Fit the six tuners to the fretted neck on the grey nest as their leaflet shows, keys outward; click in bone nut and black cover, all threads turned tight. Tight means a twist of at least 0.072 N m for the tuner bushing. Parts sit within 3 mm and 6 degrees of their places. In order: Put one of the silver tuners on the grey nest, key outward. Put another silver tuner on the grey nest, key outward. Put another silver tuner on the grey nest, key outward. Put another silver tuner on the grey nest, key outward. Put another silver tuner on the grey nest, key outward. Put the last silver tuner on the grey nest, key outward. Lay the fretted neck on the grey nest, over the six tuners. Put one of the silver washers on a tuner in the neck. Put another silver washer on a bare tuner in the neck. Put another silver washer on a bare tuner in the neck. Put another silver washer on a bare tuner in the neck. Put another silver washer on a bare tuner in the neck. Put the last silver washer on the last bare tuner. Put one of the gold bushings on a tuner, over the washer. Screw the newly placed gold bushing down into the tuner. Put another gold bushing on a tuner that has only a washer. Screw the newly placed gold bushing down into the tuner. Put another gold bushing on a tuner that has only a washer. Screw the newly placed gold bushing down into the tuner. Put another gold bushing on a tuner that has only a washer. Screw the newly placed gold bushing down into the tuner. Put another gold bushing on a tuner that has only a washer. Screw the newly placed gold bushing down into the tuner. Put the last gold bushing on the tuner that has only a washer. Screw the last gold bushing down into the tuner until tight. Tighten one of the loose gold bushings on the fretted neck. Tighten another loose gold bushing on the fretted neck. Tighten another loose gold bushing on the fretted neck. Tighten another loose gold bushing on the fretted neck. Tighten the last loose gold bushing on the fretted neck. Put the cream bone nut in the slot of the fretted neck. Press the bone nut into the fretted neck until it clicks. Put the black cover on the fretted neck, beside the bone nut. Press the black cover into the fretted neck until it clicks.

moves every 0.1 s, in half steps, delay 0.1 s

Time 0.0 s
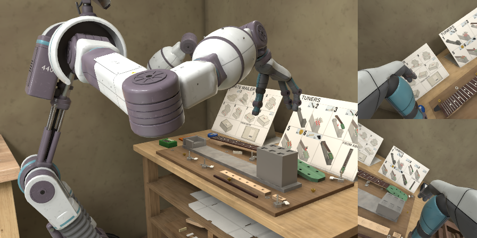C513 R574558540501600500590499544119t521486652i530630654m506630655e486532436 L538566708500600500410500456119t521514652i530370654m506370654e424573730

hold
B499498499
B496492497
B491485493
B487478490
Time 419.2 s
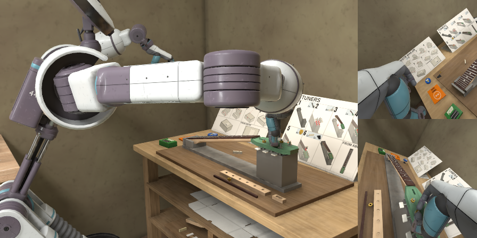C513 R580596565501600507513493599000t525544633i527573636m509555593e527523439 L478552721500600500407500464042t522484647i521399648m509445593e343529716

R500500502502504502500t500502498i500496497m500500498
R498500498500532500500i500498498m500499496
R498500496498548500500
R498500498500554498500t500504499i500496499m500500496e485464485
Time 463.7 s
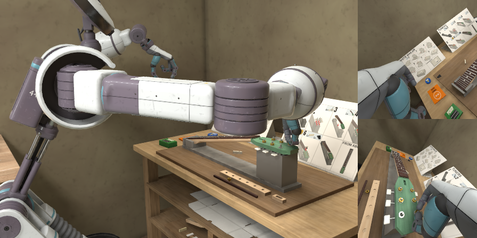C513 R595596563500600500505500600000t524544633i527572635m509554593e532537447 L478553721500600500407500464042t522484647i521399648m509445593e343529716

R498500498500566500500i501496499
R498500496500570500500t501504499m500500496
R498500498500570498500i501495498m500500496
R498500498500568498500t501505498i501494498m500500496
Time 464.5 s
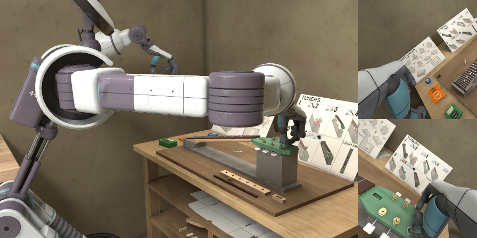C513 R595596562499600500586501552000t525544633i527571636m509554582e529532441 L478552721500600500407500464042t522484647i521399648m509445593e343529716

R496502500498592498500t500507497m500501498
R496502500498598498500e541496576
R496502502496602500500
R496502502496600500500t500506498i501494497m500501499e545502601
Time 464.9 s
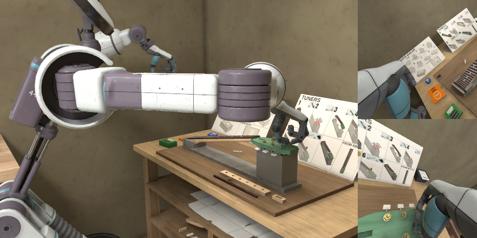C513 R594596562500600502599501486000t525544633i527571636m509555580e535532451 L478553721500600500407500464042t522484647i521399648m509445593e343529716

R496500502496570500500t500502499i500497499m500500499
R498500502496532500500t501500500i500501500m500499500
Rt500499500m500499501
Rt500499500i500501500
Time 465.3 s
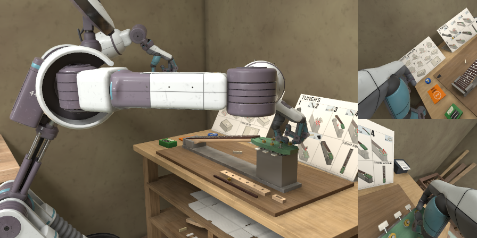C513 R594596562500600501585501447000t525544633i527572636m509555579e541533465 L478553721500600500407500464042t522484647i521399648m509445593e343529716

Rt500498500i500502500
Rt500497500i500504500m500500504
Rt500498500m500500507
Rm500499509
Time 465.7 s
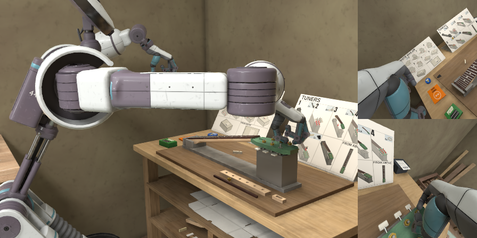C513 R594597562500600500585500447003t525541633i527575636m509554582e541533466 L478553721500600500407500464042t522484647i521399648m509445593e343529716

R500502500500484500500m500500507
R502502500500446500500i499500500m500500505
R502500498500412502500e465492419
R502498496502400502500m500500502
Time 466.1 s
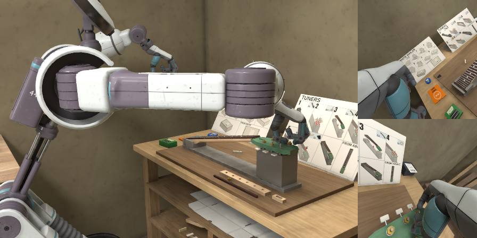C513 R594597562499600499596500470004t524541633i527576636m509554591e540533462 L478553721500600499407500464042t522484647i521399648m509445593e343529716

R502498496504400500500e455498416
R504500498504404500500
R504498500504410500500e467490445
R504500502504420502500t499500500
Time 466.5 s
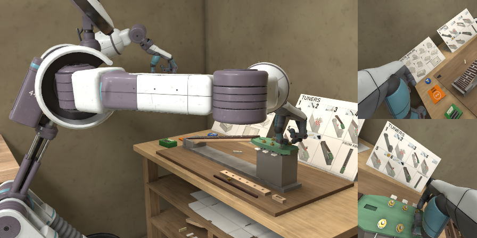C513 R594596562500600498591501541004t525541633i526576636m509554593e532532446 L478552721500600500407500464042t522484647i521399648m509445593e342529716

R506502501506428503500e486496479
R504502500506430501500
R504498500504432500500
R502500502504434502500t500501500i500499500
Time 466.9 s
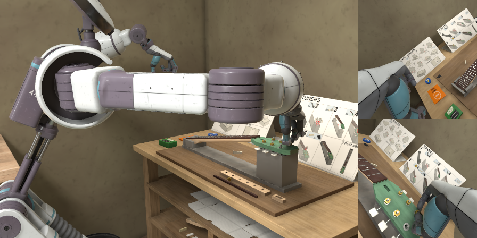C513 R595597562500600498558501582004t524541633i526576636m509554593e529530441 L478552721500600500407500464042t522484647i521399648m509445593e342529716

R502500504504432502500t500504500i501495500
R502500504502430502500t500505500i501494500
R502500504502440502500t500504500i501494500
R502500502502468502500t500500499i500499499
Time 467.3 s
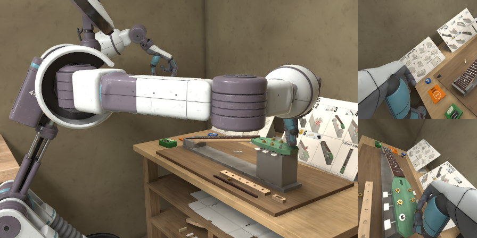C513 R595596563501600499512500599000t524543634i527572636m509554593e531535444 L478552721500600500407500464042t522484647i521399648m509445593e342529716

R500502500500502502500t500503498i500497497m500500498
R500502498500538502500m500500496
R500500498500560500500i501496498
R498500498500566498500t501504498m500500496
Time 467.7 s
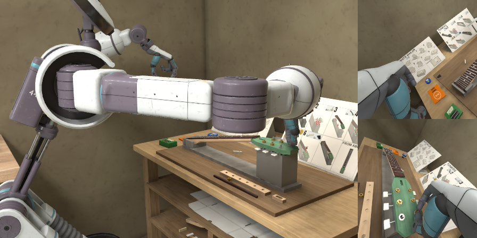C513 R595597563499600500522500598000t524544633i527572635m509554590e531536445 L478553721500600500407500464042t522484647i521399648m509445593e342529716

R498500498500566498500t501505498i501495498m500500496e488474481
R498500498500566500500m500500496
R498500498500566500500t501506498i501494497m500500496
R498500498498568498500
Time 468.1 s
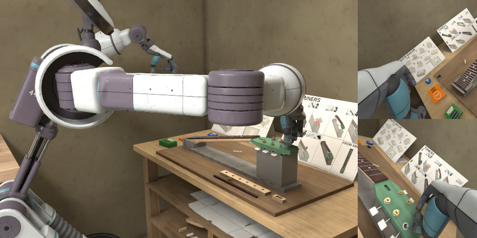C513 R595597562499600500565501576000t524544633i527572636m509554585e529531441 L478552721500600500407500464042t522484647i521399648m509445593e342529716

R498500498498572498500t500507497i501493497m500500497e512494519
R496500500498578498500
R496500500498584498500m500501497e526496543
R498502500498592498500
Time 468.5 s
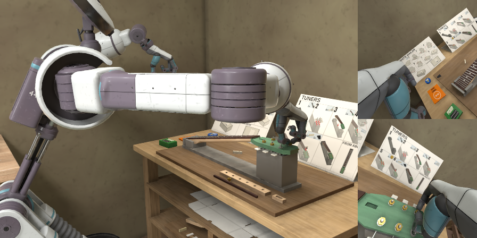C513 R595596562499600501595501531000t524545633i527572636m509554581e531531444 L478552721500600500407500464042t522484647i521399648m509445593e343529716

R496502500496598498500e543496582
R496502502496602500500
R498502502494592499500t501504498i501495497e541500596
R498500502494556499500t500501499i500499499
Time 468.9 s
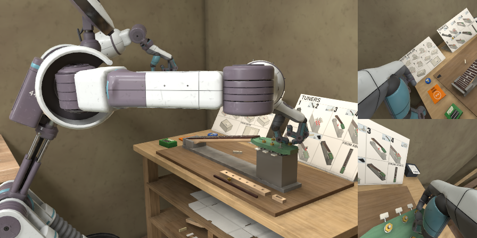C513 R594597562499600502592501461000t524544633i527572636m509555580e538531458 L478552721500600500407500464042t522484647i521399648m509445593e343529716

R500500502496508500500t500499500i500501500
R502502498498452502500
R502502496498414502500i500501500e467494423
R502500496500400500500t500498500i500502500
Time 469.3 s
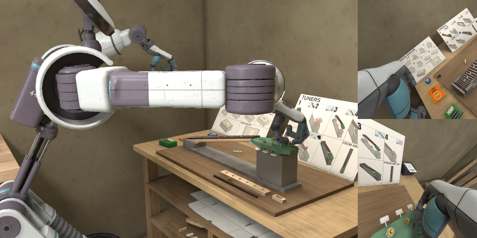C513 R594597562499600500595501469001t524543633i527573636m509555580e540531462 L478553721500600500407500464042t522484647i521399648m509445593e343529716

R502500498502400500500t500497500i500503500e456500414
R502500500504404500500
R504498500504410502500t500499500i499502500m500499503e467490445
R504500500504420502500m500499506
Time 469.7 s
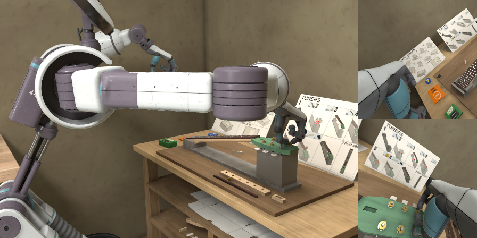C513 R595597562500600498592501539005t525541633i527576636m509555580e532530446 L478552721500600500407500464042t522484647i521399648m509445593e342529716

R504502498504428500500e484494474
R502504500504432500500m500500505
R504498500504434502500i500499499m500500505
R504496502504434502500m500500505
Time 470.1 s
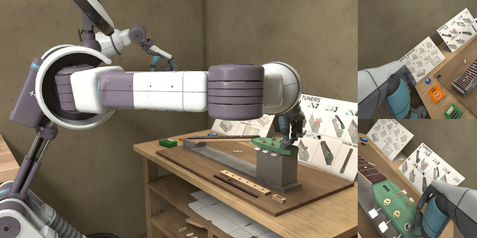C513 R595597562500600499560501580004t524541633i526576636m509554587e529529441 L478552721500600500407500464042t522484647i521399648m509445593e343529716

R502498502502434502500t500503500i501496500m500500505
R502502502502432502500t500505500i501495500
R502500504502434502500i501495500
R500500504502458502500t500503500i500499500
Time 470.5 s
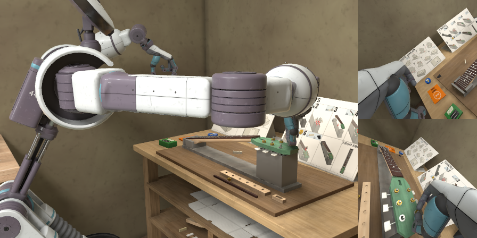C513 R595597563501600500516500599000t524544633i527572636m509554592e531533444 L478552721500600500407500464042t522484647i521399648m509445593e343529716

R500502502500490502500t500501499i500498499
R500502500500528502500t500503498i500496498m500500497
R500502498500554500500t500502498i500497498m500499496
R498500496500566500500m500500496
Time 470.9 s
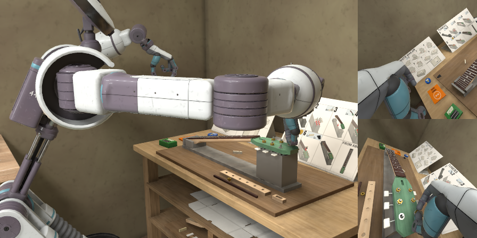C513 R596597563500600500518501598000t524543633i527571635m509554591e532535446 L478553721500600500407500464042t522484647i521399648m509445593e343529716

R498500496500566500500t501505498i501496498m500500496e486474479
R498500498500566498500i501495498m500500496
R498500498500566498500t501505498i501494498m500500496
R496500498500568498500t500506498i501494497m500500496
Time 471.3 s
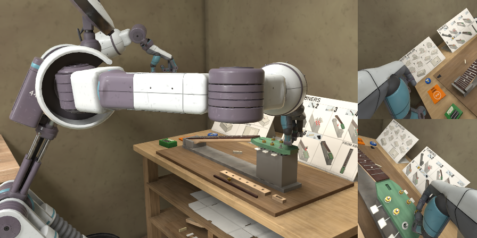C513 R595597562499600500562501578000t524544633i527572635m509554586e529530441 L478552721500600500407500464042t522484647i521399648m509445593e343529716

R498500498498570498500i501493497m500500496e510492517
R498500500498576498500t500507497
R496500500498582498500m500501497e524494540
R496502500498590498500
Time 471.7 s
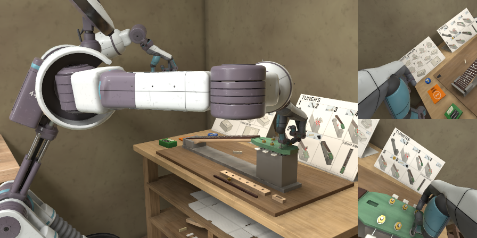C513 R595596562499600501593501535000t524544633i527572636m509554581e530529443 L478552721500600500407500464042t522484647i521399648m509445593e343529716

R496502500496596498500e541494578
R496502502496600500500
R498502502496600500500t500505498i501494497m500501499e543500598
R498502502496568500500t500502499i500498499m500501500
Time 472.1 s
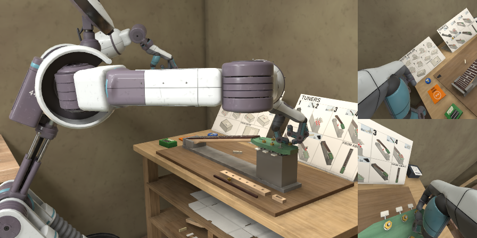C513 R594597562500600502594501466000t524544633i527572636m509555579e538529457 L478552721500600500407500464042t522484647i521399648m509445593e342529716

R498502502494528499500t500499500i500501500m500500501
R500502500496506502500m500499501
Ri500501500m500499500
R500500500t501498500i500502500
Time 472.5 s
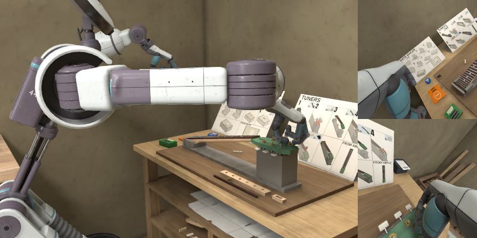C513 R594597562500600501585500447000t524543633i527572636m509555580e541529466 L478552721500600500407500464042t522484647i521399648m509445593e343529716

Rt500497500i499503500
R500500500498496500500t500497500i499503500m500500501
R502500500500462500500t500499500i500502500m500499507
R502500498502422500500m500499509e469492425
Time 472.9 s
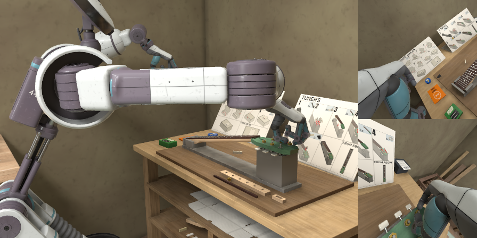C513 R594597562500600499587500451004t524541633i526576636m509555580e542529466 L478553721500600500407500464042t522484647i521399648m509445593e342529716

R503500494502402502500m500500508
R502498496502398502500m500501506
R502500500504402500500e457506420
R502500502504408500500m499500503e464492436
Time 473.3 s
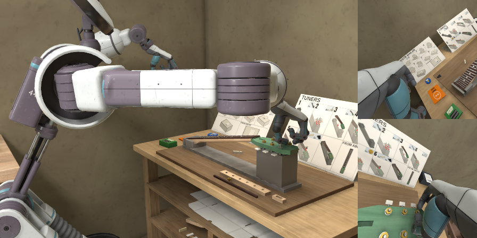C513 R595597562499600498598501518004t524541633i527576636m509554591e535529451 L478552720500600500407500464042t522484647i521399648m509445593e342529716

R504498500504418500500
R504502498504426502500t498500500m500500501e482496472
R504504496506432503500
R504500500506434501500
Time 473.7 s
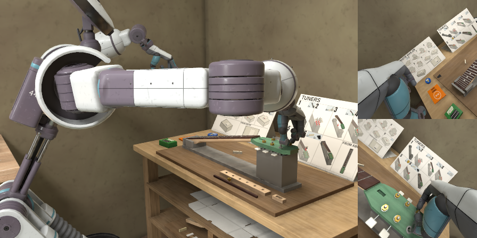C513 R595597563500600498572502570004t524541633i527576636m508554593e530527442 L478552721500600500407500464042t522484647i521399648m509445593e342529716

R502502500504434502500
R502498504502434502500t500502500i500497499
R502500504502432502500t500505500i500494499e514546521
R502500504502432502500e517564530
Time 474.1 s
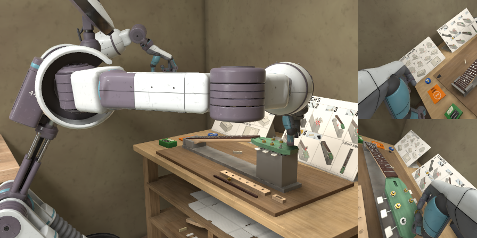C513 R595596563500600499531501595002t524542633i527574635m509554593e530530442 L478552721500600500407500464042t522484647i521399648m509445593e342529716

R500502502502450502500t500499500i501495500
R500502502502480502500t500500499i500499499
R500502500500518502500t500503498i500497498m500500498
R500502496500552500500t501506497i501496497m500499496
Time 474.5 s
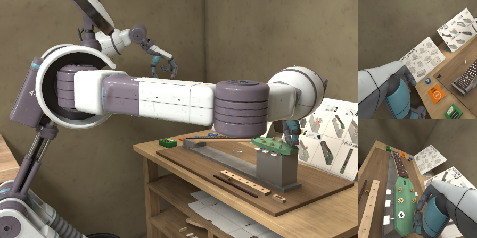C513 R596597563500600500505500600000t524543633i527571635m509554593e532538447 L478553721500600500407500464042t522484647i521399648m509445593e342529716

R498500496500566500500t501507497i501495497
R498500496500568500500i501494497m500500496
R498500498500566498500m500500496e490472483
R498500498500566498500m500500496
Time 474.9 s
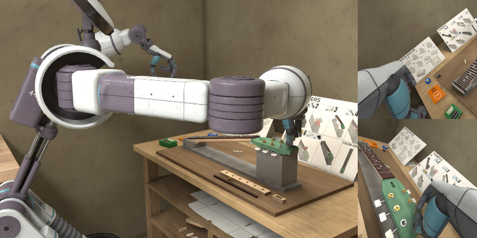C513 R595597562499600499550501587000t524544633i527571635m509554588e529536442 L478552721500600500407500464042t522484647i521399648m509445593e342529716

R496500498500568498500m500500496e500480500
R496500498500570498500
R496500500498574498500m500500496
R496500500498580498500e523498536
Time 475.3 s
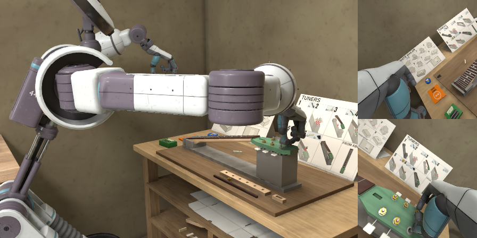C513 R595597562499600500586501552000t524544633i527572635m509554583e529531441 L478552721500600500407500464042t522484647i521399648m509445593e343529716

R496502500498588498500
R496504502498596498500m500501498e540500572
R496500502496602498500
R496500504496602500500t500506498m500501499e545502601
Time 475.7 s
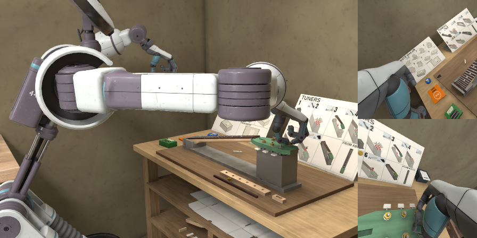C513 R594597562499600502599501488000t524544633i527571635m509554580e535532451 L478552721500600500407500464042t522484647i521399648m509445593e343529716

R496500504496574500500t500503499i500497499
R498500502494534499500t501500500i500501500m500499501
R500502500496480500500t501499500
R502502500498430500500i500501500e475490440
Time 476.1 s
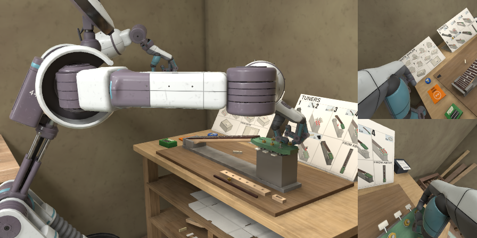C513 R594597562500600501586501449000t524544633i527572635m509554580e541532465 L478553721500600500407500464042t522484647i521399648m509445593e343529716

R502500496500404500500t500498500i500501500
R502498496502398502500t500497500i500502500e456498410
R504500498502402502500
R504500502504408500500t500499500e465496441
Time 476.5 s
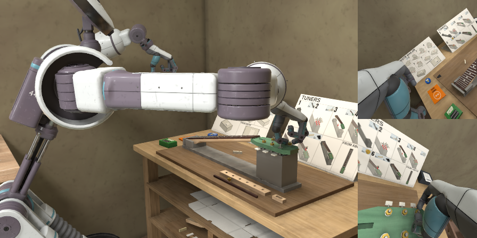C513 R594597562499600498599501515002t525541633i527574635m509554580e535531451 L478552720500600500407500464042t522484647i521399648m509445593e342529716

R504500502504414500500i500501500m500500504e470486451
R502502498504422500500t498501500
R504504496504428502500
R504502498504432502500t499500500m500500501
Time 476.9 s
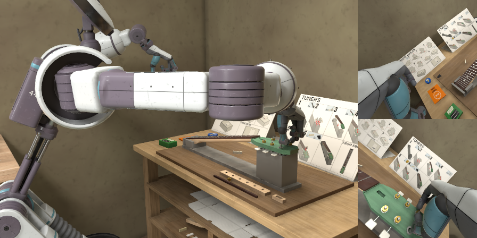C513 R595597563500600498573501568003t524541633i527575635m509554584e530529442 L477553721500600500407500464042t522484647i521399648m509445593e342529716

R504498500504434500500m500500504e500508500
R502498502504434500500t500502500i500498500m500501509
R502498504504432502500t500505500i500495500
R502502504502430504500
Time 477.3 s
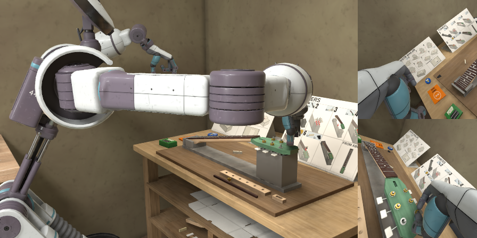C513 R595597563501600499532501595001t524542633i527574635m509554590e530531442 L478552721500600500407500464042t522484647i521399648m509445593e343529716

R502500504502448502500t500504500i500495500
R500502502t500501499i500498499
R500502500500514502500t500504497i501497497m500500497
R500502498498546502500t500506496i501494496m500499496
